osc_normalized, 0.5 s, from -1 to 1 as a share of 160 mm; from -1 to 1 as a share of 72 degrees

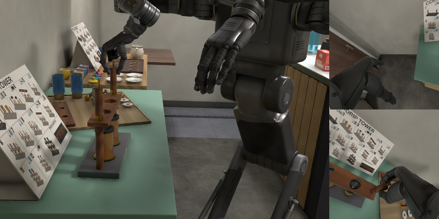R 374 -323 257, 1 1 -100, 62 -79 0, 13, tips 14 32 124, 24 61 125, 6 60 125, -10 43 56, -22 42 51. L 511 199 345, 0 0 -100, -100 0 0, 96, tips 15 12 123, 21 -106 124, 4 -106 125, -13 -107 122, -28 -104 102. Base. Camera 1139 633 528, -70 -65 -31, -69 72 4

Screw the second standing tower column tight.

[-0.002, 0.000, 0.005, -0.004, -0.002, -0.173, 1.00, 0.003, 0.008, -0.003, 0.001, -0.007, -0.003, 0.000, 0.000, 0.000, 0.000, 0.000, 0.000, 0.000, 0.000, 0.000, 0.001, 0.003, -0.001, 0.000, 0.000, 0.000, -1.00, 0.000, 0.000, 0.000, 0.000, 0.000, 0.000, 0.000, 0.000, 0.000, 0.000, 0.000, 0.000, 0.000, 0.000, 0.000, 0.000, 0.000, 0.000]
